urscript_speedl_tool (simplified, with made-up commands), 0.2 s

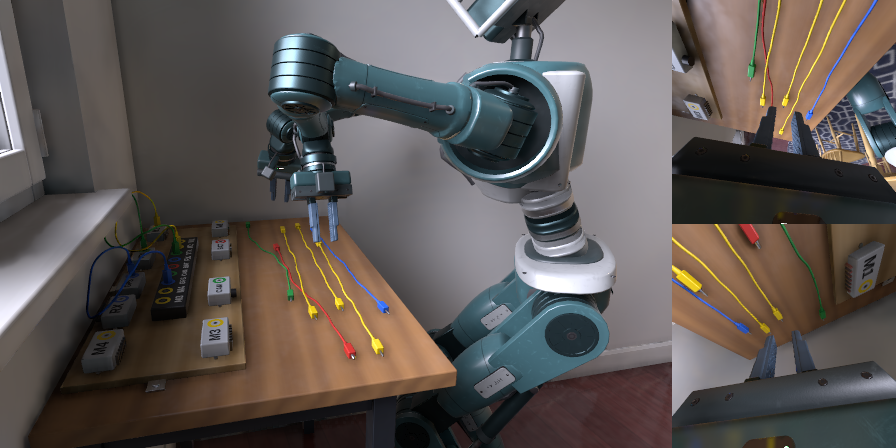R -144 282 1124, -12 89 44, -99 -14 0, 23. L -20 281 807, 9 91 -40, 96 2 27, 23. Base. Camera 1155, 0 30 95, 100 0 0

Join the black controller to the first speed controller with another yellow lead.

right: speedl(in_tool([0.089, -0.044, 0.067, 0.03, -0.19, -0.38]), a=5)
right: rq_move(202)
left: speedl(in_tool([-0.067, 0.026, 0.150, -0.01, -0.28, 0.05]), a=5)
left: rq_move(202)
set_base([0.000, 0.000, 0.00])
